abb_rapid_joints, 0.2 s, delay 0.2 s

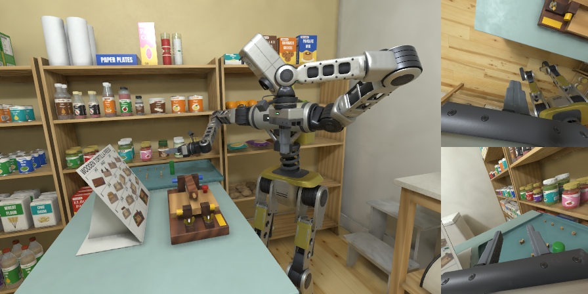R joints 96 111 -135 134 -27 -83 -62, 306 -554 171, 58 -80 -12, -81 -58 -5, 46. L joints 138 47 -120 112 -59 86 27, 378 201 287, 0 0 -100, -48 -88 0, 0. Torso joints 459. Base. Camera 983 541 439, -69 -70 -20, -71 71 -4
T_ROB_R: MoveAbsJ [96.3,111.3,-135.4,134.4,-27.4,-83.0,-62.5], vmax, fine, tool0;
T_ROB_R: g_MoveTo 46.5;
T_ROB_L: MoveAbsJ [137.8,47.1,-120.1,112.2,-58.6,86.2,26.8], vmax, fine, tool0;
T_ROB_L: g_MoveTo 0.0;
Set_torso [458.6];
Set_base [0.0,0.0,0.0];

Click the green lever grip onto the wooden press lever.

T_ROB_R: MoveAbsJ [74.2,130.7,-117.6,121.1,-57.8,-34.4,-34.4], vmax, fine, tool0;
T_ROB_L: MoveAbsJ [137.8,47.0,-120.0,112.2,-58.6,86.3,26.9], vmax, fine, tool0;
